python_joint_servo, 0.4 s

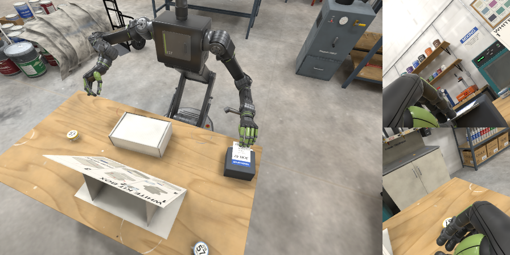R joints 47 68 -45 134 26 -73 132, 507 -250 177, 64 51 -57, 62 -78 0, 7, tips 15 35 125, 21 56 126, 4 57 125, -12 57 122, -28 90 109. L joints -20 30 28 112 49 -7 -12, 466 475 79, 85 14 -50, -49 -8 -87, 0, tips 16 -40 123, 21 -54 126, 4 -55 124, -12 -53 122, -27 -51 110. Torso joints 335. Base. Camera 974 425 767, -58 -22 -78, -37 93 1
right.servo_j([0.817, 1.181, -0.781, 2.337, 0.457, -1.283, 2.305])
right.gripper.move(0.007)
right.move_thumb(0.015, 0.035, 0.125)
right.move_index(0.021, 0.056, 0.126)
right.move_middle(0.004, 0.057, 0.125)
right.move_ring(-0.012, 0.057, 0.122)
right.move_little(-0.028, 0.090, 0.109)
left.servo_j([-0.348, 0.528, 0.489, 1.958, 0.857, -0.119, -0.213])
left.gripper.move(0.000)
left.move_thumb(0.016, -0.040, 0.123)
left.move_index(0.021, -0.054, 0.126)
left.move_middle(0.004, -0.055, 0.124)
left.move_ring(-0.012, -0.053, 0.122)
left.move_little(-0.027, -0.051, 0.110)
torso.move(0.335)
base.move(0.000, 0.000, 0.000)

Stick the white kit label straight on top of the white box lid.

right.servo_j([0.823, 1.170, -0.785, 2.329, 0.460, -1.278, 2.290])
right.gripper.move(0.004)
right.move_thumb(0.015, 0.038, 0.124)
right.move_index(0.021, 0.056, 0.125)
right.move_middle(0.004, 0.056, 0.125)
right.move_ring(-0.013, 0.057, 0.122)
right.move_little(-0.028, 0.061, 0.110)
left.servo_j([-0.345, 0.524, 0.498, 1.966, 0.855, -0.140, -0.210])
left.move_thumb(0.016, -0.050, 0.120)
left.move_index(0.020, -0.046, 0.123)
left.move_middle(0.004, -0.053, 0.123)
left.move_ring(-0.012, -0.050, 0.121)
